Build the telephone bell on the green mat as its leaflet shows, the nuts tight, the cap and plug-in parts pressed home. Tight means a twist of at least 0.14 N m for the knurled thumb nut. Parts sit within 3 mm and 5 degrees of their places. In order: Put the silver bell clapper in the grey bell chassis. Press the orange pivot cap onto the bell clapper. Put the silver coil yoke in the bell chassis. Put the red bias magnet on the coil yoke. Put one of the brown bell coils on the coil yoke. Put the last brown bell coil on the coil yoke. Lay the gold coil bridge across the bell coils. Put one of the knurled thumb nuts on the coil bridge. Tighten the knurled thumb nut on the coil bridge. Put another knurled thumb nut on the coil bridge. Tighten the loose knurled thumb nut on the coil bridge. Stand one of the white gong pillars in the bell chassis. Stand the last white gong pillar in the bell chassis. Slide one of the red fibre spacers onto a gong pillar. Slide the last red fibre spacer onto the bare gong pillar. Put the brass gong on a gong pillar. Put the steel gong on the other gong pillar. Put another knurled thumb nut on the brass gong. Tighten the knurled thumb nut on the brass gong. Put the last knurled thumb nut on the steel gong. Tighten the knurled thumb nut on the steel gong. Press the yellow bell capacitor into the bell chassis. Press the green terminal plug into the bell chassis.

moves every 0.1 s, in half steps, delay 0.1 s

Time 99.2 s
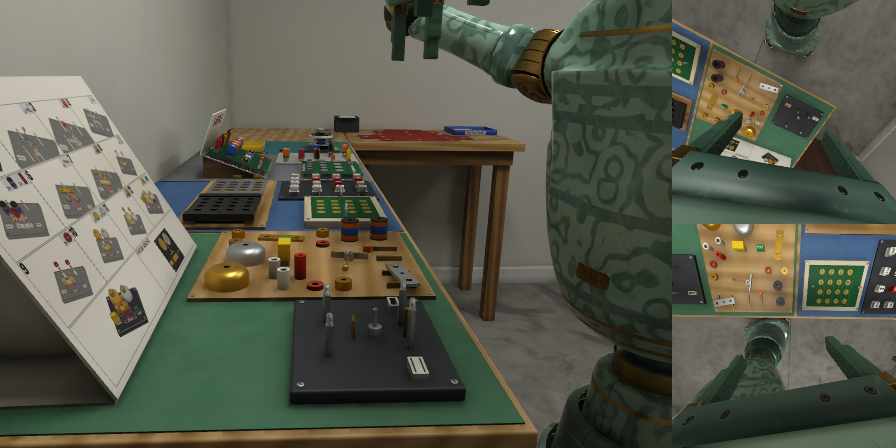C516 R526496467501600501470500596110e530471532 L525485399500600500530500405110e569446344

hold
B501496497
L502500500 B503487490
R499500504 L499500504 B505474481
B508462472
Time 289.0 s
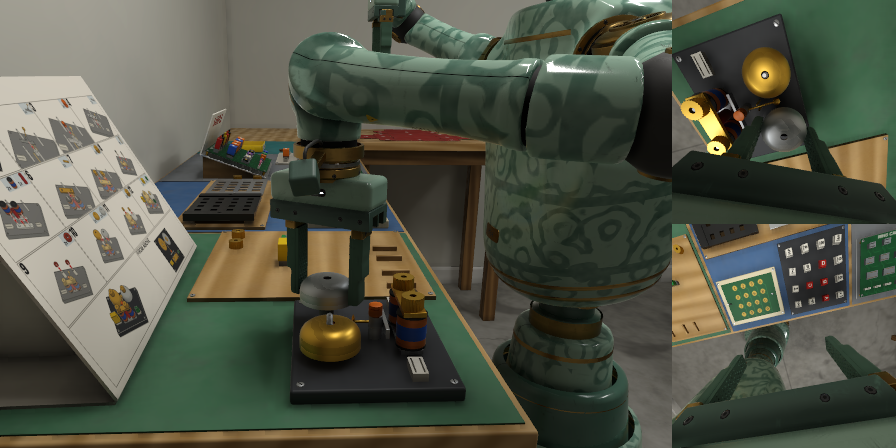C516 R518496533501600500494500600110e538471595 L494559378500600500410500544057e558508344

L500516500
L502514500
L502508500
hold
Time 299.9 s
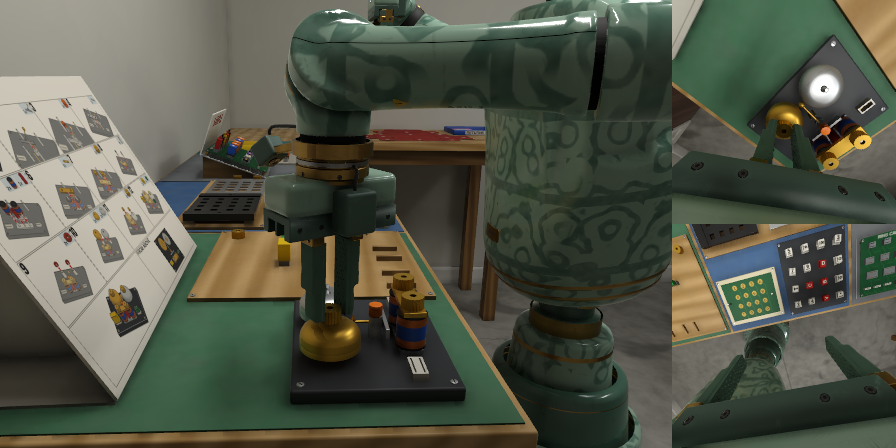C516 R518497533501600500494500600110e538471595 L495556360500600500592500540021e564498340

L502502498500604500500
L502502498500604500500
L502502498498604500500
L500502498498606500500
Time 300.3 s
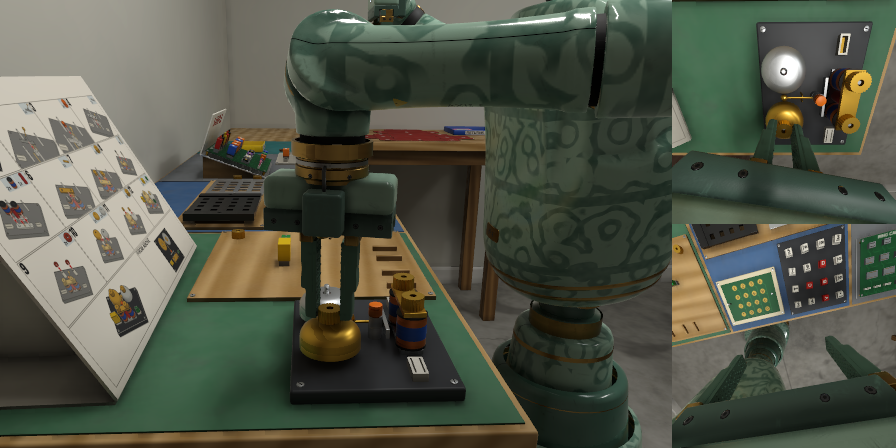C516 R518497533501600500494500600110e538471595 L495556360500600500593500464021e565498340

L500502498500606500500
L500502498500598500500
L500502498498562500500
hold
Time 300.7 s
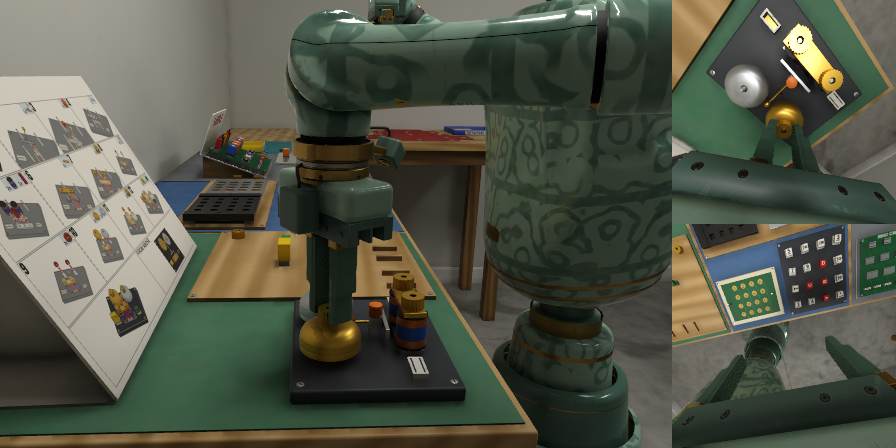C516 R518497533501600500494500600110e538471595 L495556360500600500554500416021e565497340

hold
hold
L500500500500500500500
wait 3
L500500500500500500510
L500500500500500500508
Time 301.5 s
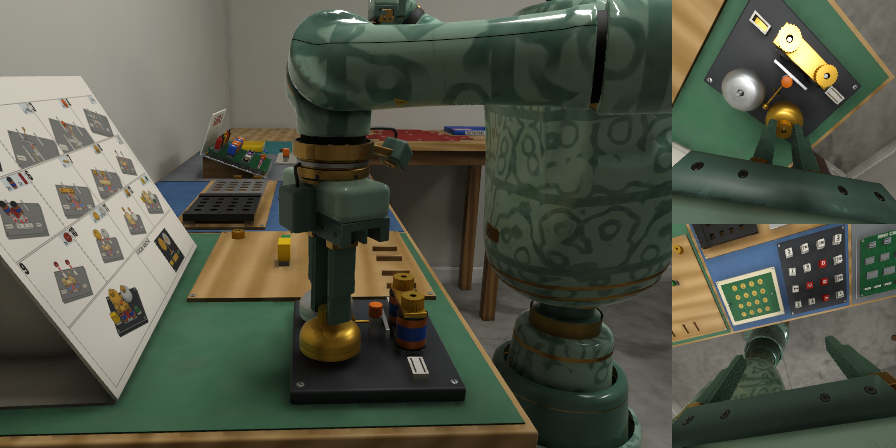C516 R518497533501600500494500600110e538471595 L495556360500600500551500414021e565497340

hold
hold
L502498500500484500500
L502500500500442500500
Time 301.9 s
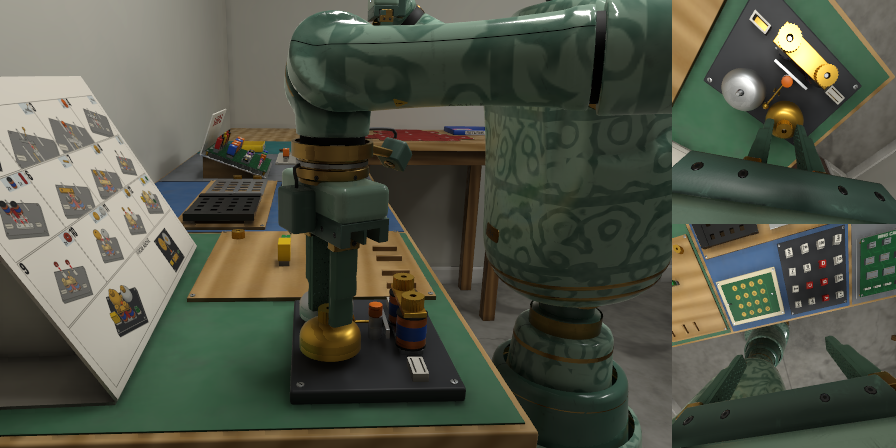C516 R518496533501600500494500600110e538471595 L495556360500600500552500415029e565497340

L500502500500406500500
L500502500500394500500
L500500500500392500500
L502498500500392500500
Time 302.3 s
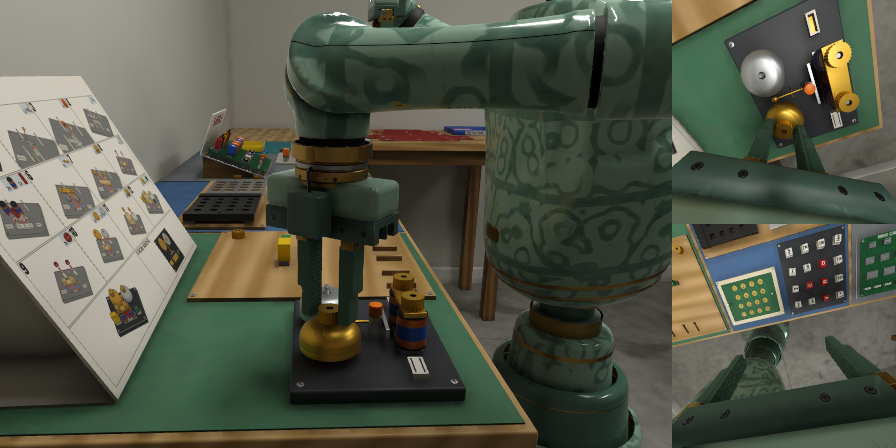C516 R518496533501600500494500600110e538471595 L495557360500600499590500457029e564498340

L502498500500392500500
L502500500500392500500
L500500500500392500500
L500500500500392500500
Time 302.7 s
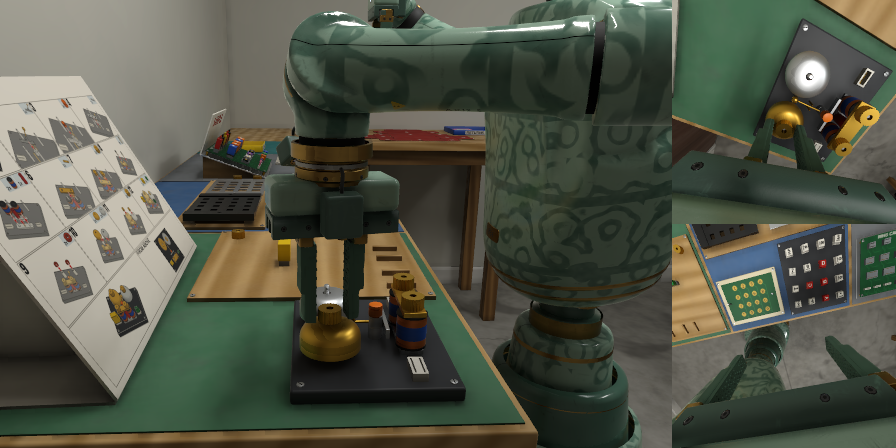C516 R518496533501600500494500600110e538471595 L495557360501600499589500545029e564500340

L500498500500392502500
L500498502500390502500
L502498502500392500500
L502498500500392500500e500498500
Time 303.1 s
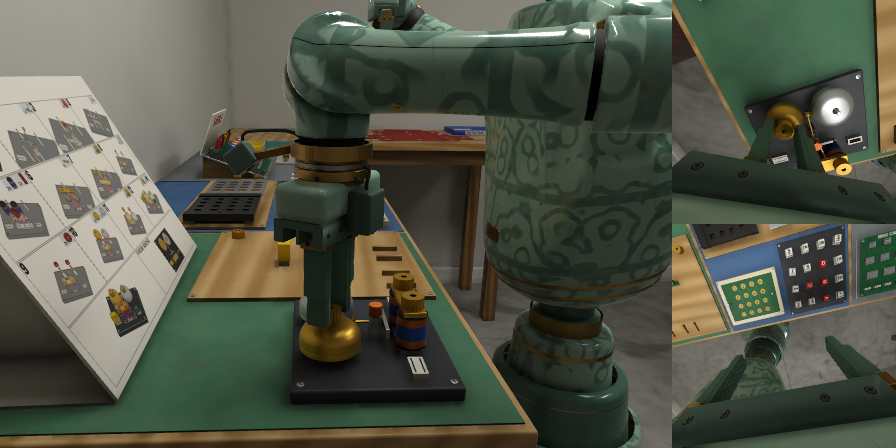C516 R518496533501600500494500600110e538471595 L495556360500600500528500596029e565501340

L500500500500392500500
L500500500500392500500
L502500500500392500500
L502498500500392500500
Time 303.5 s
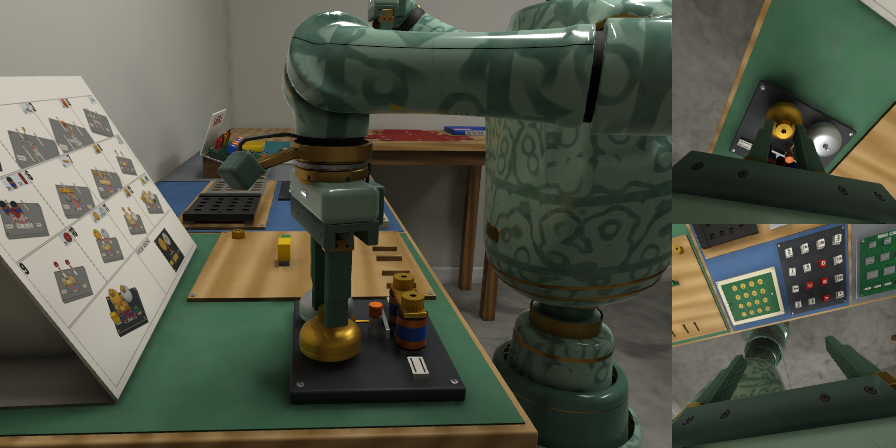C516 R518497533501600500494500600110e538471595 L495556360500600500458501591029e564502340

L502498500500392500500
L500500500500392500500
L500500500500392500500
L500500500500392500500
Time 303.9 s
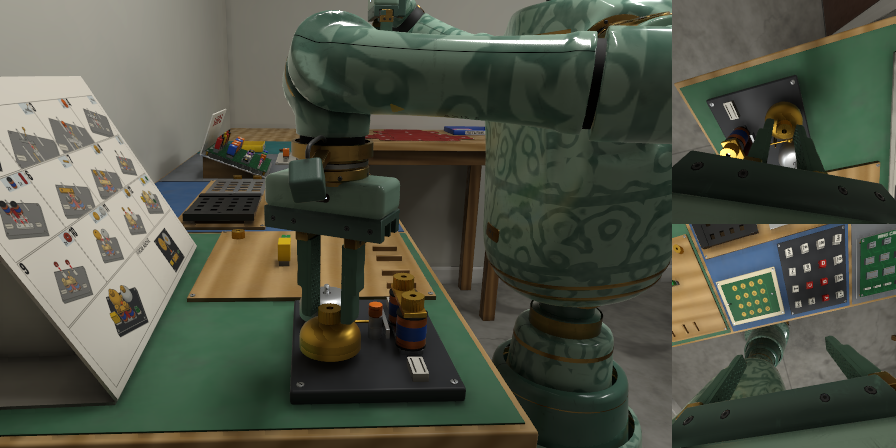C516 R518497533501600500494500600110e538471595 L495556360500600500405500533029e565503341

L502498500500392500500
L502498502500392500500
L500500502500392500500
L500500500500392500500
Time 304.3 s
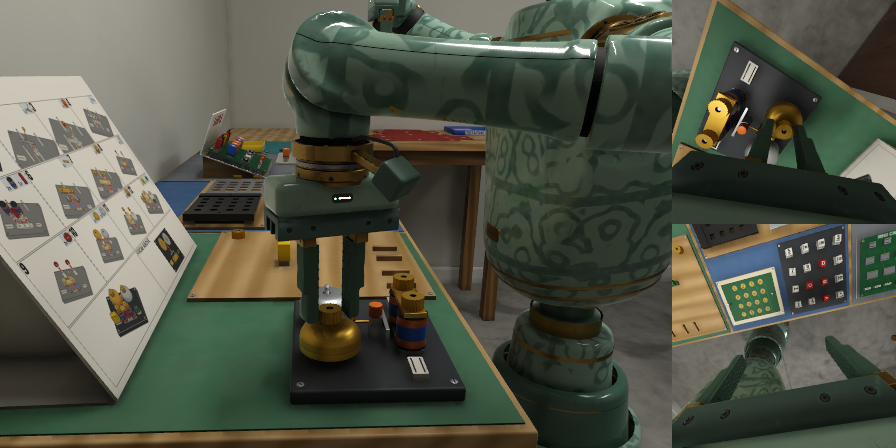C516 R518496533501600500494500600110e538471595 L495556360500600499417500445029e564506341

L500498500500392500500e500502500
L502498500500392500500
L502498500500408500500
L500500500500450500500
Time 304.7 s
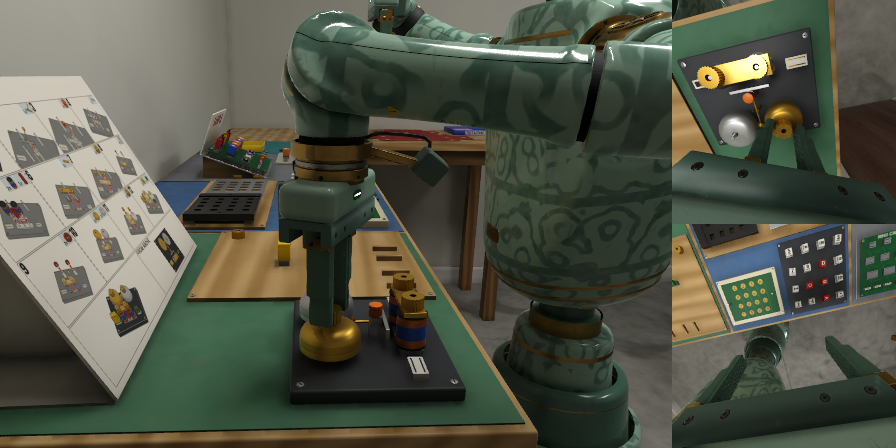C516 R518497533501600500494500600110e538471595 L495556360500600499482499402029e564507341

hold
hold
L502500502500502500487
hold
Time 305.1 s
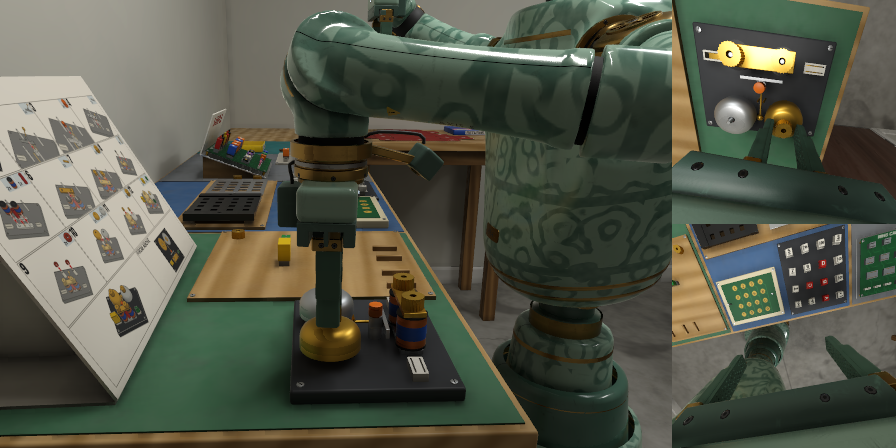C516 R518497533501600500494500600110e538471595 L495556360500600499495499400029e564507341

hold
hold
L502498500500516500500
L502498500500560500500
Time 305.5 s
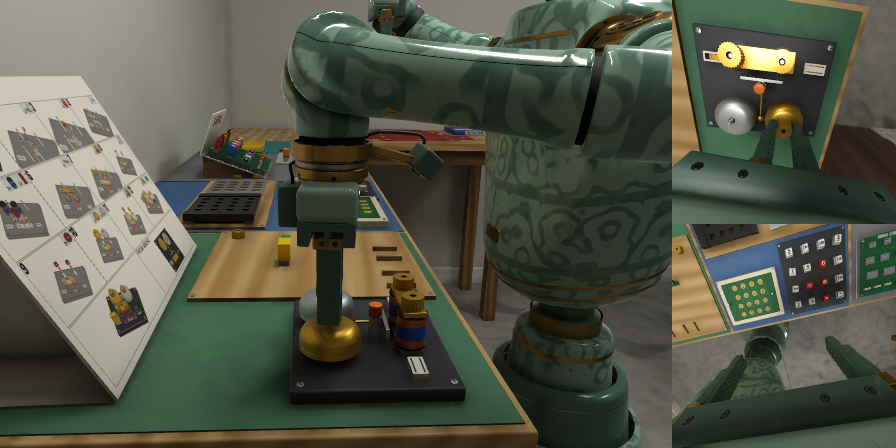C516 R518497533501600500494500600110e538471595 L495556360500600499493499400021e564507341

L502498500500596500500
L502498500500608500500
L502498500500610500500
L502498500500610500500
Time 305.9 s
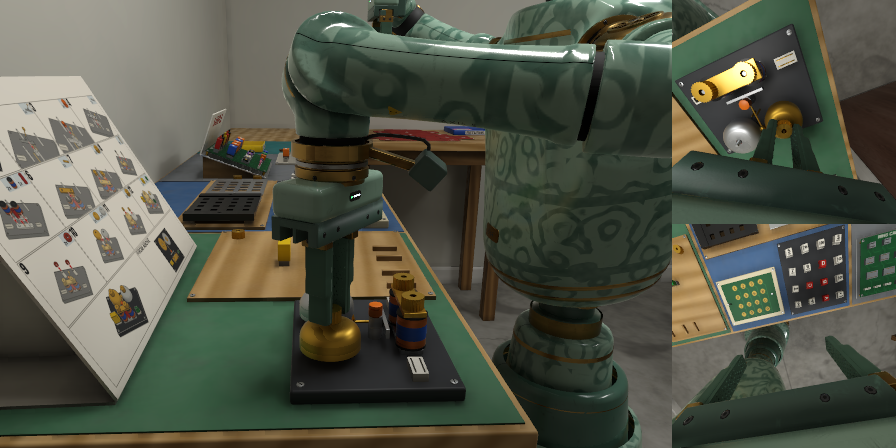C516 R518497533501600500494500600110e538471595 L495556360500600499439500421021e565506341

L502498500500610500500
L502498500500610500500
L502498500500610500500
L500498500500610500500
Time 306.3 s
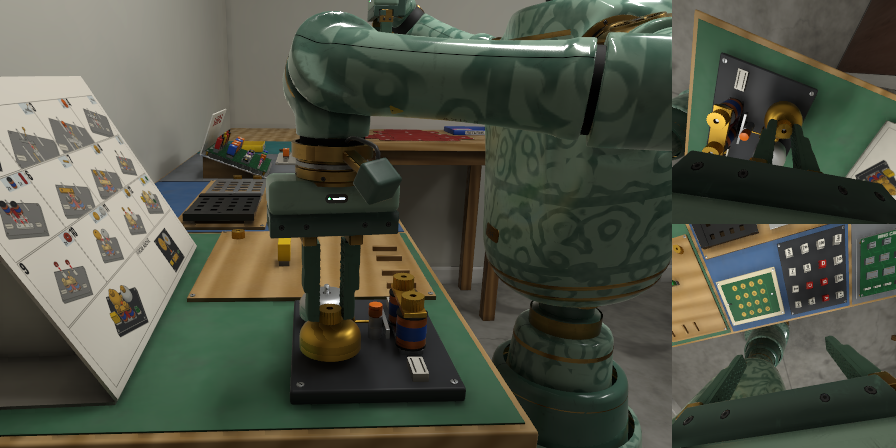C516 R518497533501600500494500600110e538471595 L495556360500600500400500502021e565504340

L500498500498610500500
L500498500498610500500
L502498500500610500500
L502498500500610500500
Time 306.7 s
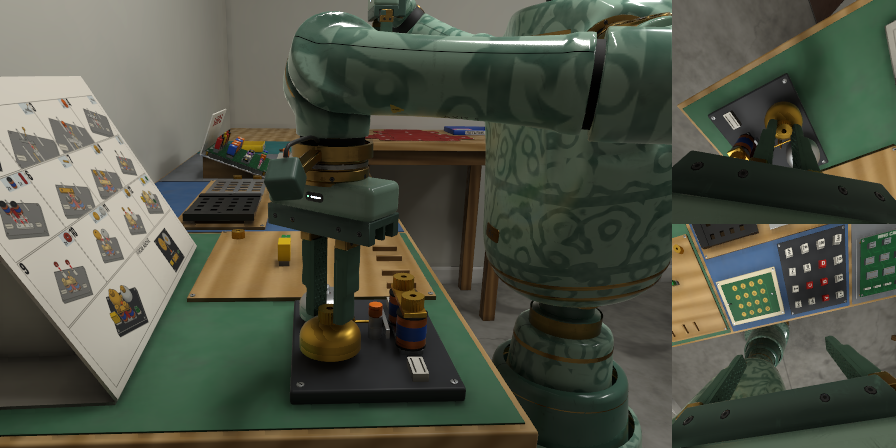C516 R518496533501600500494500600110e538471595 L495556360500600500433500575021e565503340

L502498500498610500500
L500498500500610500500
L500498500500612498500e498486500
L500498500498610500500
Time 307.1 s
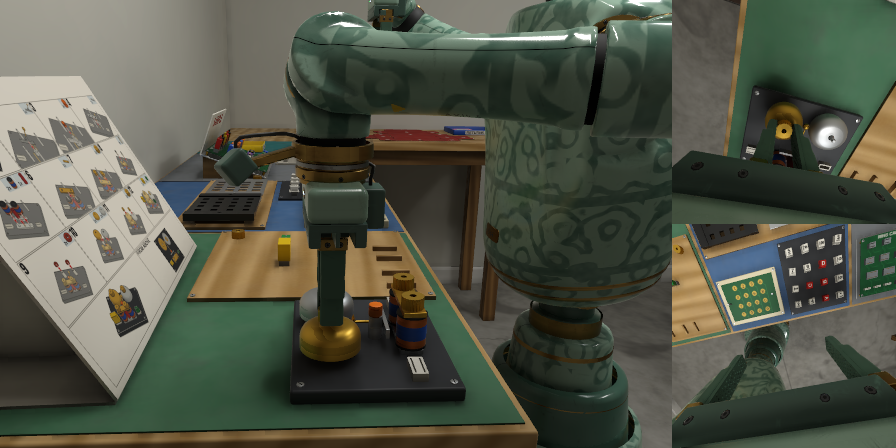C516 R518497533501600500494500600110e538471595 L495556360500600500500500600021e565502340

L500498500500610500500
L500498500500610500500
L500498500500610500500
L500498500500610500500
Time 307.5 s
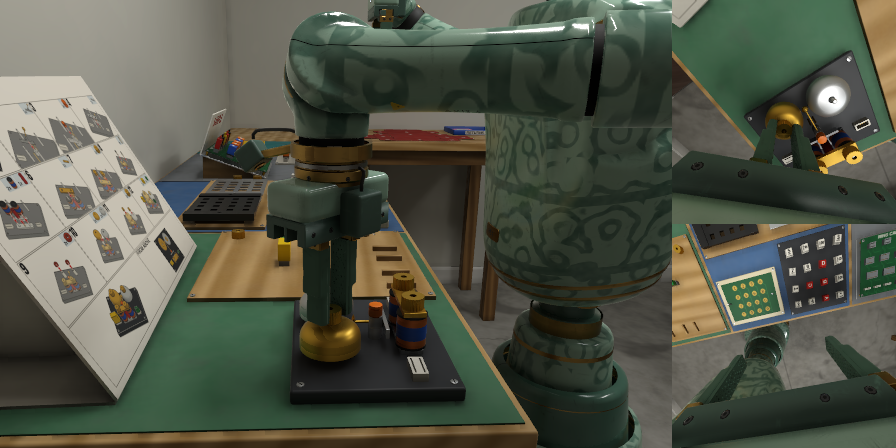C516 R518497533501600500494500600110e538471595 L495556360500600500573500568021e564500340

L500498500500610500500
L500500500500612500500
L500500500500610500500
L500500500500610500500
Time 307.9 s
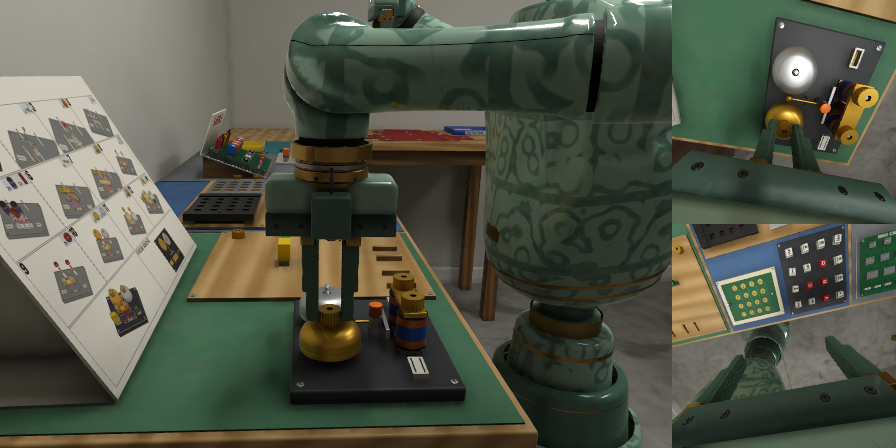C516 R518496533501600500494500600110e538471595 L495557360500600500600500491021e564499340

L500500500500610500500
L500500500500610500500
L500500500500594500500
L500498500500552500500
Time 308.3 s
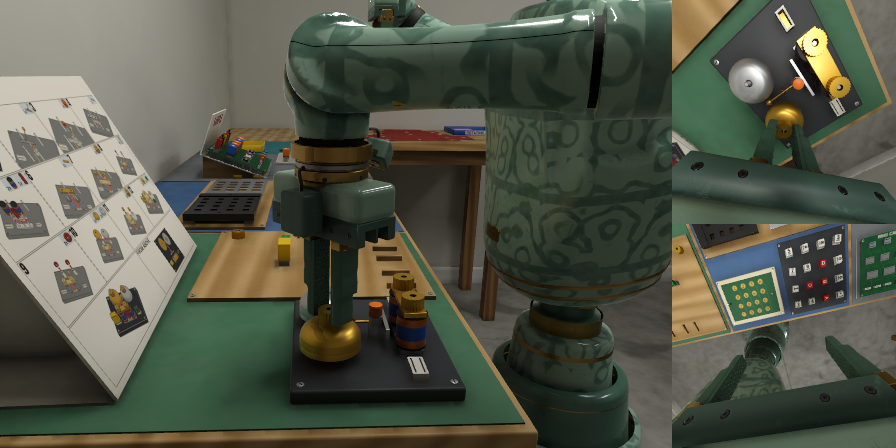C516 R518497533501600500494500600110e538471595 L495557360500600500554499416021e564498340

hold
hold
L500498500500500500510
L500498500500500500508
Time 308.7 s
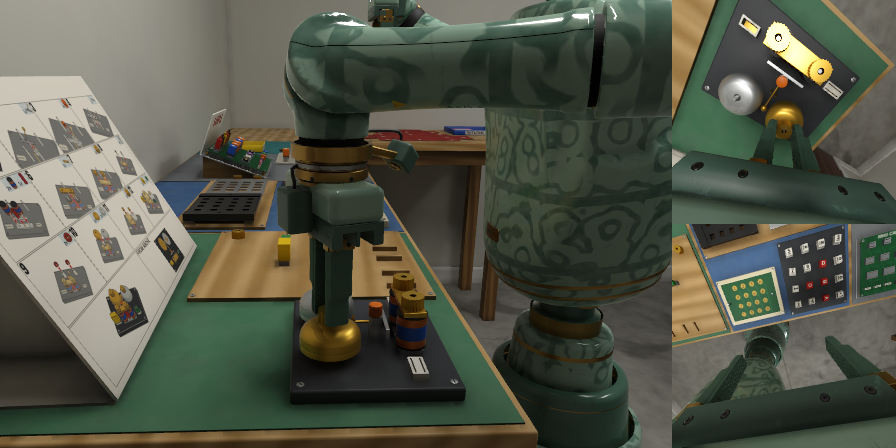C516 R518497533501600500494500600110e538471595 L495557360500600500542500409026e564498340

L502500500500496500500
L502500500500462500500
L502500500500418500500
L500500500500396500500
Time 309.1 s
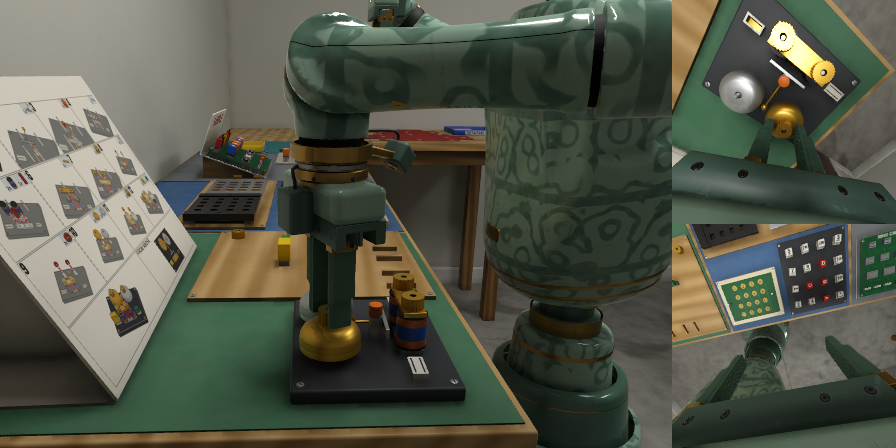C516 R518497533501600500494500600110e538471595 L495557360500600500552500415029e564498340

L500498500500390500500
L502498500500390500500e498498500
L502500502500390500500
L500498500500388502500
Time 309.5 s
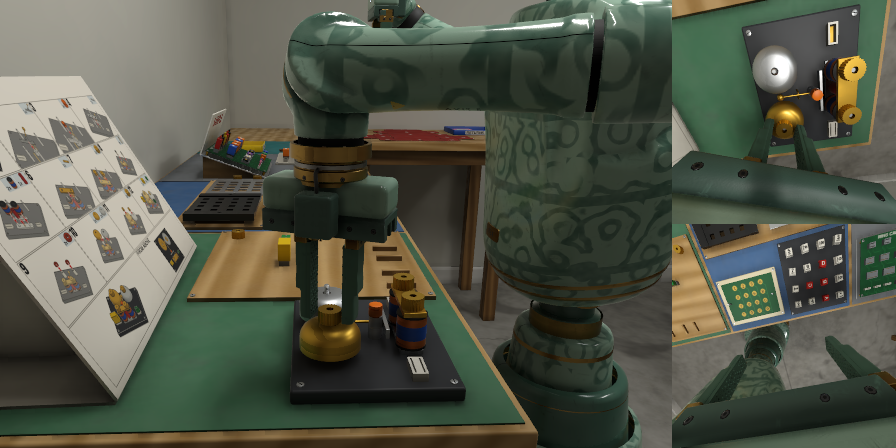C516 R518497533501600500494500600110e538471595 L495557360501600500599499488029e564498340

L500498500500388500500
L502500500500390500500
L502500502500390500500
L502498500500390500500
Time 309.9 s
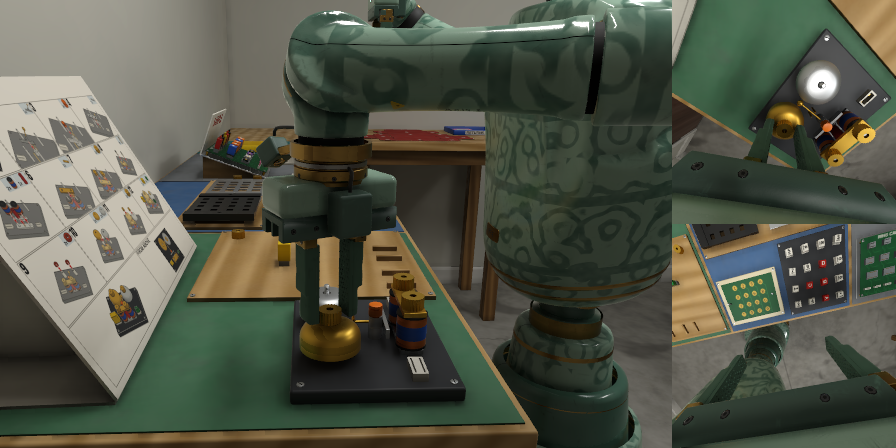C516 R518496533501600500494500600110e538471595 L495556360500600500582500557029e564500340

L500498500500390500500
L500500500500390500500
L500500500500390500500
L500498500498390500500
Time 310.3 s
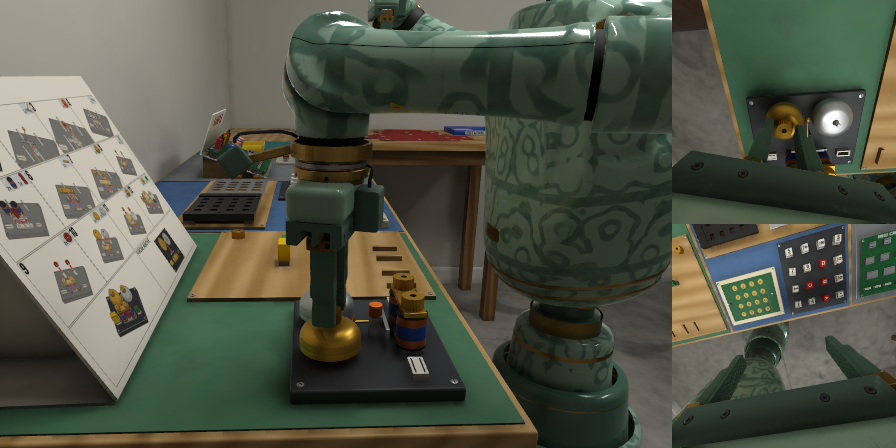C516 R518497533501600500494500600110e538471595 L495556360500600500503500600029e564502340

L502498500498388500500
L502500502500390500500
L502500500500390502500e500502500
L500498500500390502500
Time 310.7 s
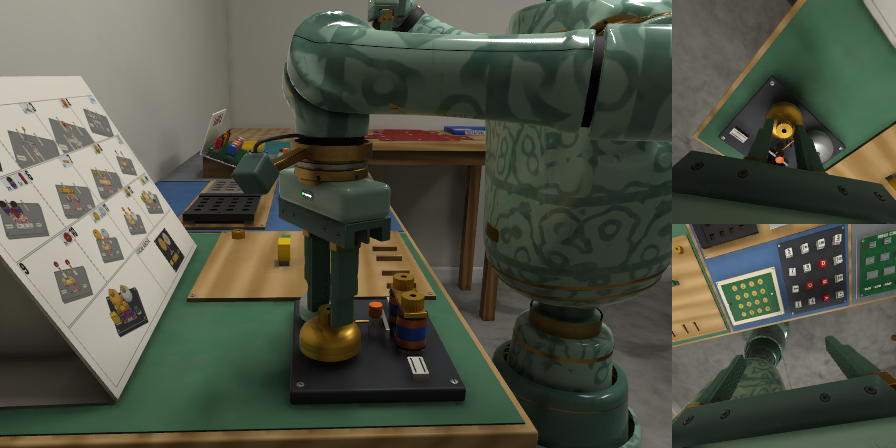C516 R518497533501600500494500600110e538471595 L495556360500600499436501577029e564503341

L500498500500390500500
L500500502500390500500
L502500500500390500500
L502498500500390500500
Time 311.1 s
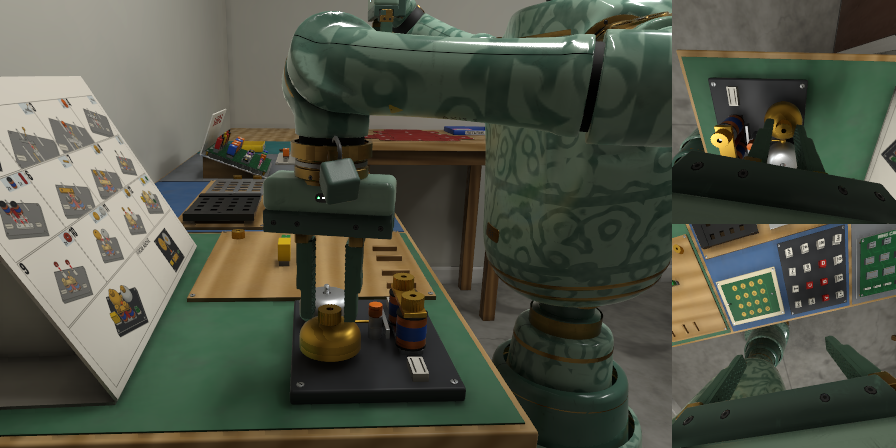C516 R518497533501600500494500600110e538471595 L495556360500600499400500494029e565504341

L500498500500390500500
L500500500500390500500
L502500500500390500500e502502500
L502498502500390502500
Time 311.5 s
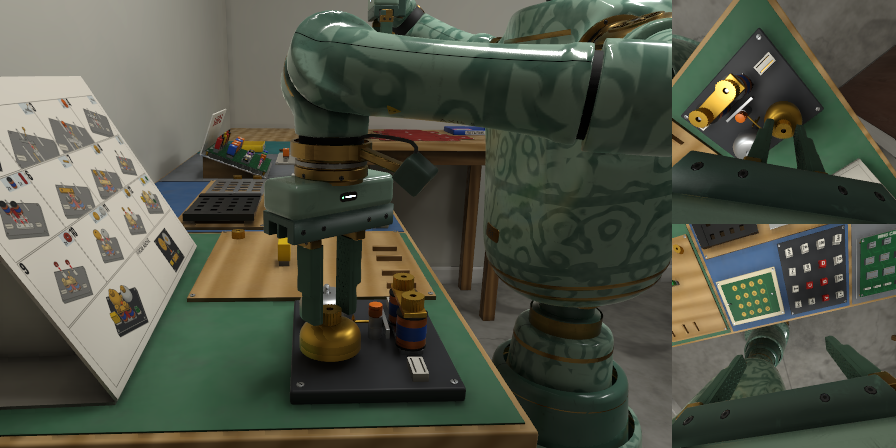C516 R518497533501600500494500600110e538471595 L495556360500600499429500429029e564506341

L500498502500392502500
L500500500502428500500
L500500500502472500500
L502500500500494500500
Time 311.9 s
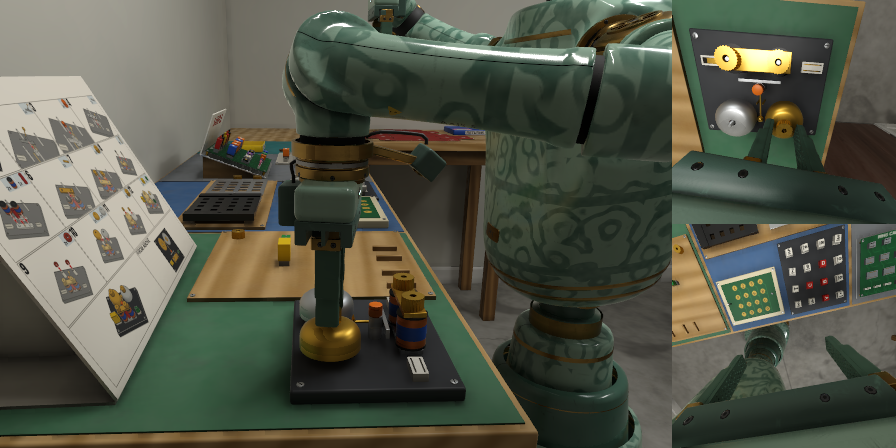C516 R518497533501600500494500600110e538471595 L495556360500600499493499400029e564507341

L502498500500500500487
hold
hold
hold
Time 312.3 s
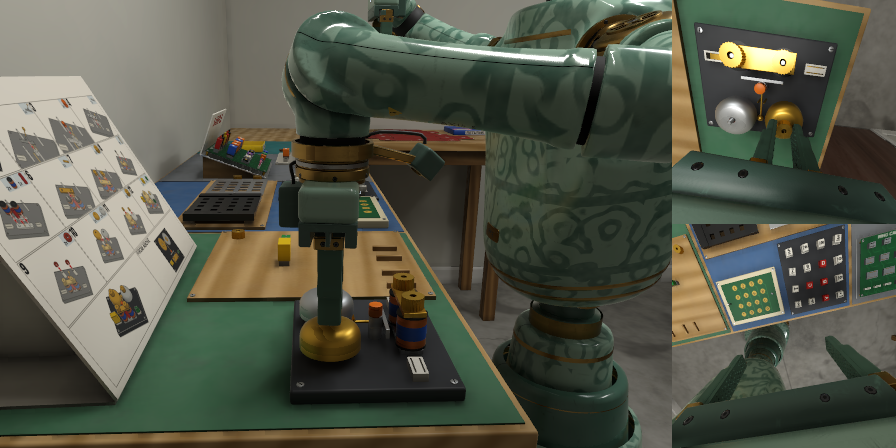C516 R518497533501600500494500600110e538471595 L495556360500600500496500400021e565507341

L500498500500504500500
L500498500500538500500
L500498500500580500500
L500498500500602500500
L500500500500610500500
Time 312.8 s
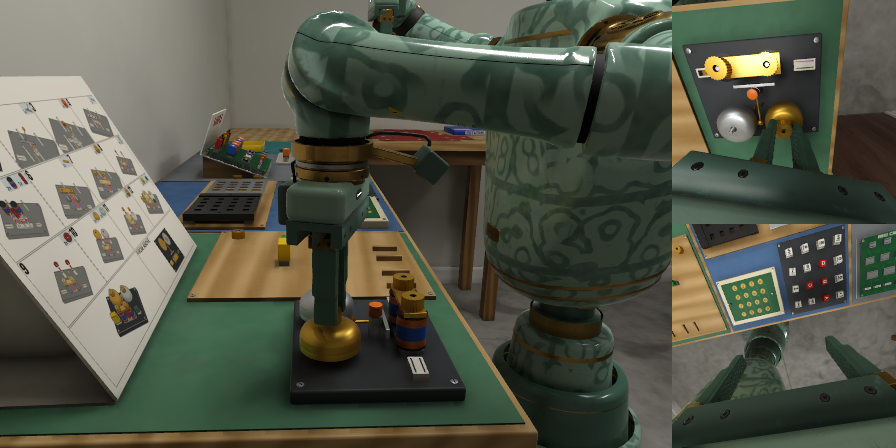C516 R518496533501600500494500600110e538471595 L495556360500600500458500409021e565506341

L500500500500610500500
L500500500500610500500
L500500500500610500500
L500500500500610500500
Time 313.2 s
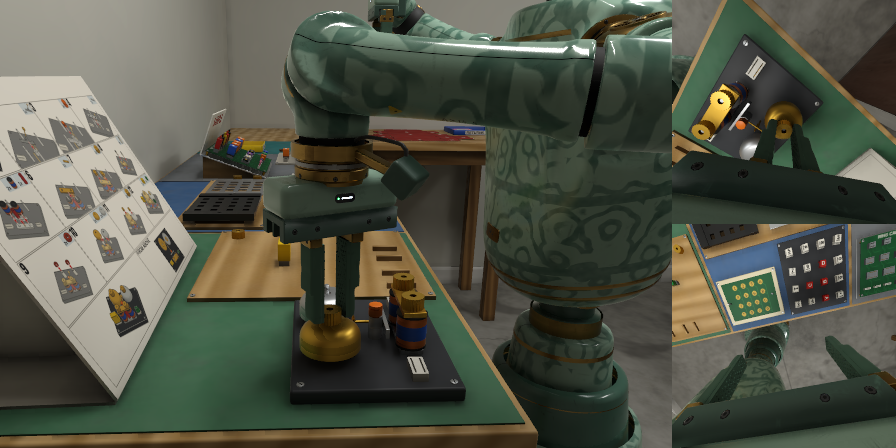C516 R518497533501600500494500600110e538471595 L495556360501600500405500470021e564504341

L500500500500612500500
L500500500500610500500
L502500500500610500500
L502500500500610500500
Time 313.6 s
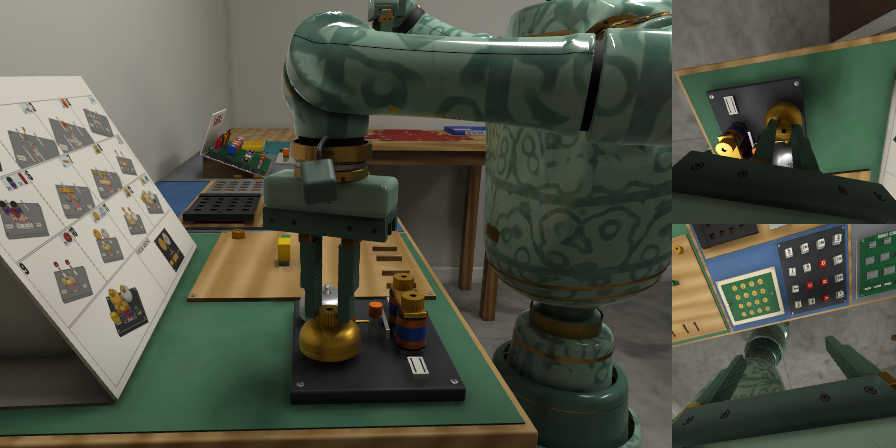C516 R518497533501600500494500600110e538471595 L495556360501600500409501541021e564503341

L502500500500610500500
L502500500500610500500
L502500500500610500500
L502500500500610500500
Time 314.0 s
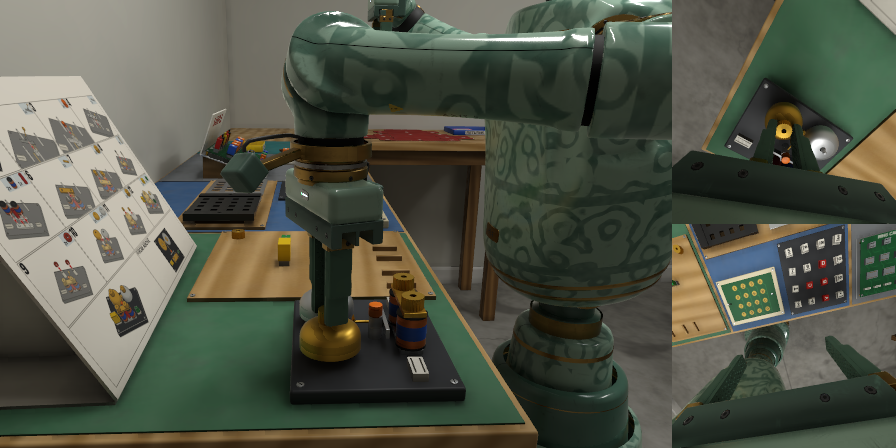C516 R518497533501600500494500600110e538471595 L495556360500600499468501595021e564502340

L502500500500610500500
L502500500500610500500e498488500
L502500500500610500500
L502500500500610500500
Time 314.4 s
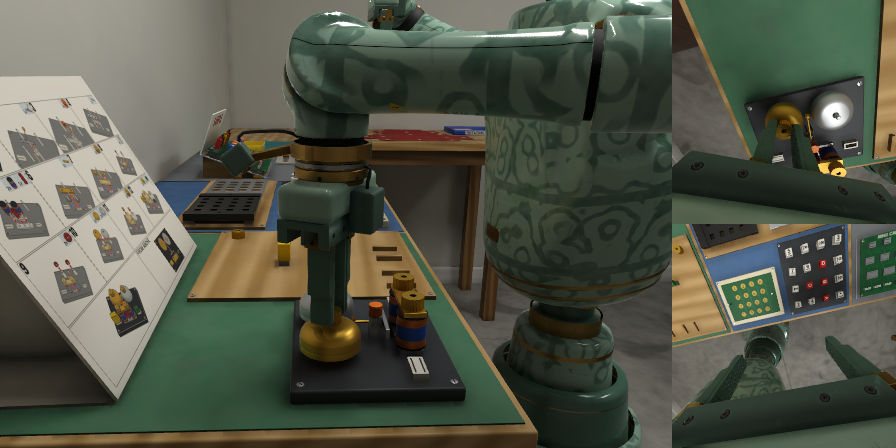C516 R518496533501600500494500600110e538470595 L495556360500600499557500582021e564500340

L502500500500610500500
L502500500500610500500
L502500500500610500500
L502500498500612500500
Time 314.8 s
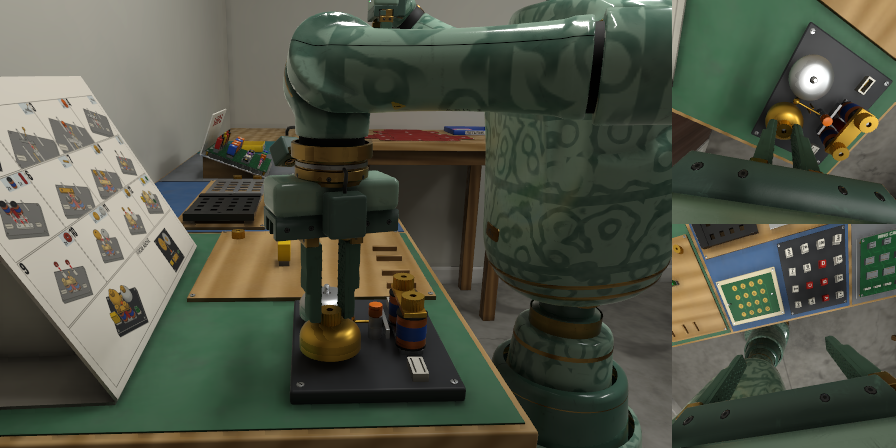C516 R518497533501600500494500600110e538471595 L495556360500600500599500513021e565499340

L500500498500610500500
L500500498498610500500
L500500498498610500500
L500500498500606500500
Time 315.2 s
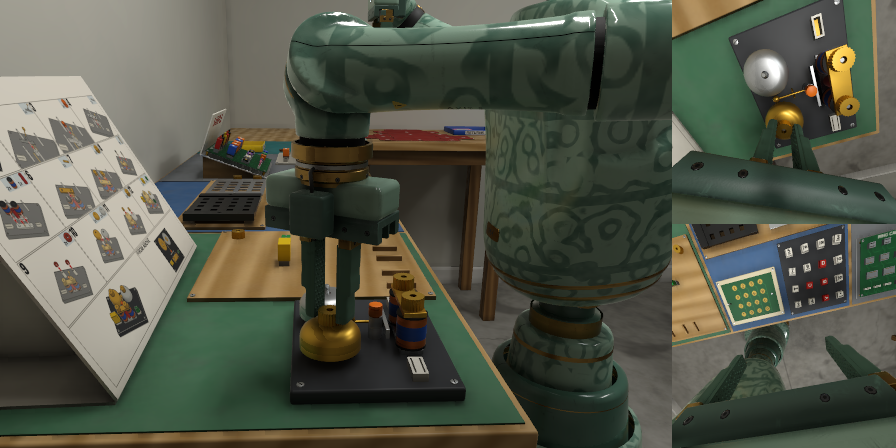C516 R518497533501600500494500600110e538471595 L495557360500600500583500444021e564498340

L500500500500574500500
hold
L500500500500506500500
hold
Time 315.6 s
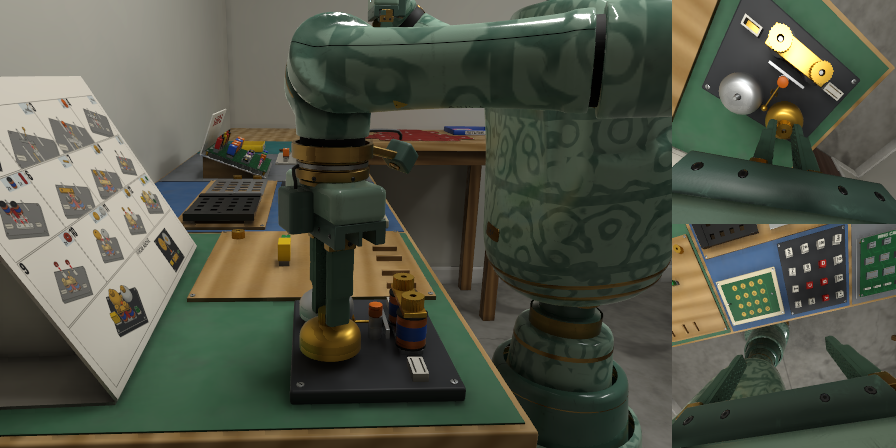C516 R518496533501600500494500600110e538471595 L495557360500600500543500410021e564498340

hold
L500500500500500500510
L500500500500500500508
L500498500500496500500
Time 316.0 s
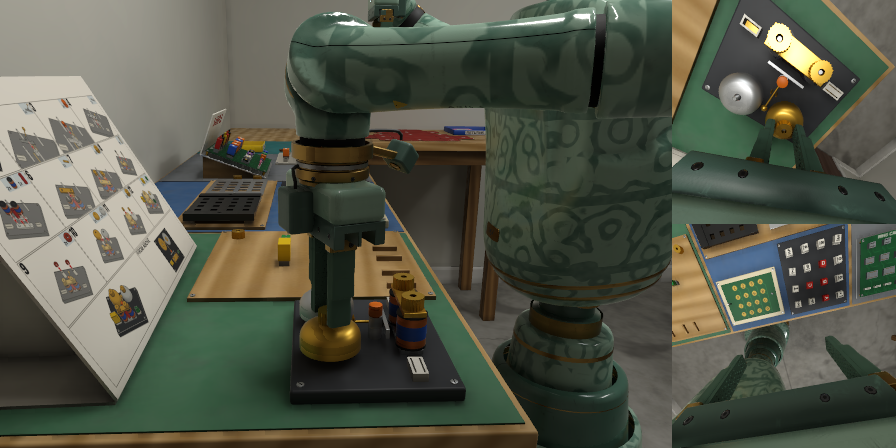C516 R518497533501600500494500600110e538471595 L495557360500600500543500410029e564498340

L502498500500462500500
L502498500500420500500
L500500500500396500500
L500500500500390500500e498498500
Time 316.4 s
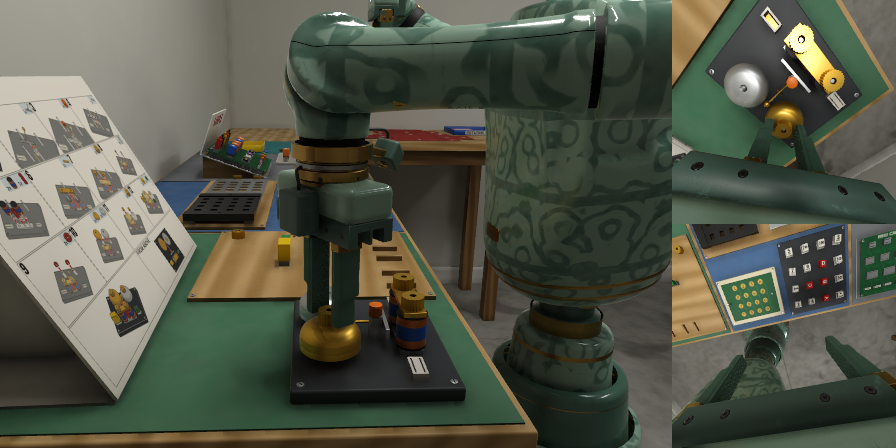C516 R518496533501600500494500600110e538471595 L495556360500600500574500433029e564499340

L500500500500390500500
L502498500500390500500
L502498500500390500500
L500498500500390500500
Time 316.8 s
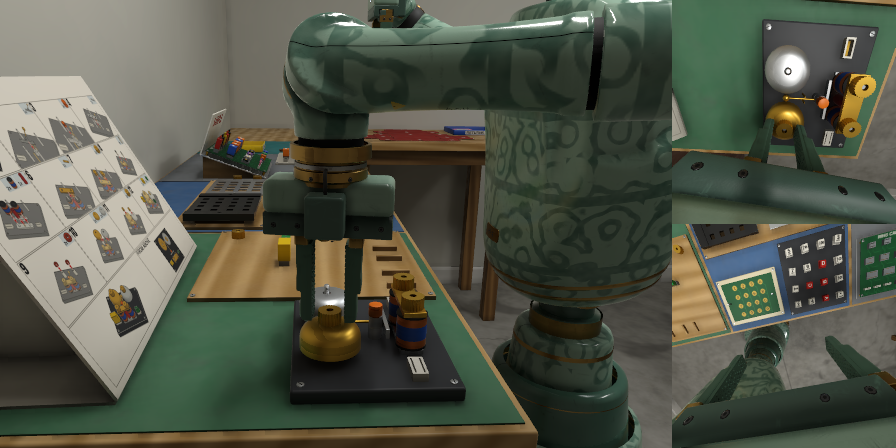C516 R518497533501600500494500600110e538471595 L495557360501600500600499499029e564499340

L500500500500390500500
L502500500500390500500
L502500500498388500500
L500500500498390500500
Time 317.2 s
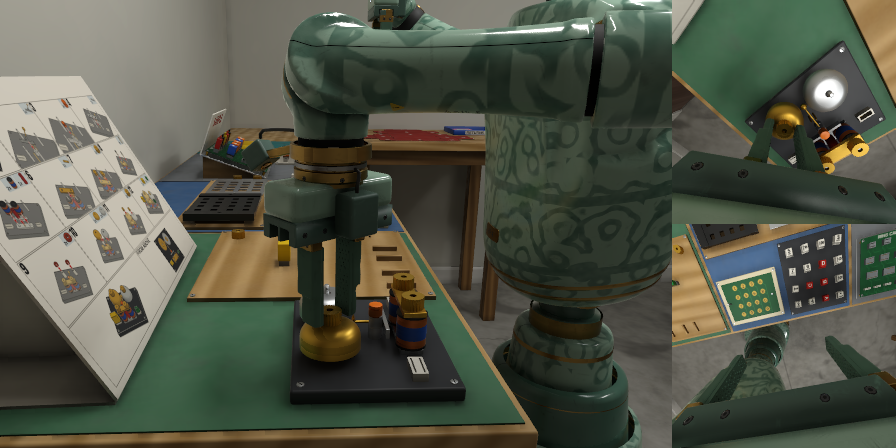C516 R518497533501600500494500600110e538471595 L495557360501600500560500580029e564500340

L500498502500392502500
L502498502500390502500
L502500500500390500500
L500500500500390500500
